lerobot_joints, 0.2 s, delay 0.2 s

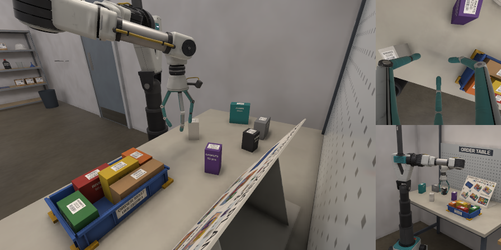R joints 67 93 -87 131 -103 76 -19, 267 -353 140, -2 -1 -100, -52 -85 2, 78, tips 0 -61 199, 32 19 199, -33 20 200. Torso joints 490. Base. Camera 470 -982 432, -23 88 -41, 97 24 -4
{"j1.pos": 67.0, "j2.pos": 92.8, "j3.pos": -87.0, "j4.pos": 130.9, "j5.pos": -102.6, "j6.pos": 75.5, "j7.pos": -18.9, "grip.pos": 45, "thumb_x.pos": 0.0, "thumb_y.pos": -60.5, "thumb_z.pos": 199.3, "index_x.pos": 32.3, "index_y.pos": 18.9, "index_z.pos": 199.3, "middle_x.pos": -32.9, "middle_y.pos": 19.9, "middle_z.pos": 199.9, "t1.pos": 490.4, "forward.pos": 0.0, "left.pos": 0.0, "turn_left.pos": 0.0}

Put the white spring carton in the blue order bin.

{"j1.pos": 71.8, "j2.pos": 74.6, "j3.pos": -90.5, "j4.pos": 132.6, "j5.pos": -106.0, "j6.pos": 80.8, "j7.pos": -30.3, "grip.pos": 45, "thumb_x.pos": 0.0, "thumb_y.pos": -60.3, "thumb_z.pos": 199.3, "index_x.pos": 32.4, "index_y.pos": 18.8, "index_z.pos": 199.2, "middle_x.pos": -33.0, "middle_y.pos": 20.0, "middle_z.pos": 199.9, "t1.pos": 491.1, "forward.pos": 0.1, "left.pos": 0.0, "turn_left.pos": 0.0}
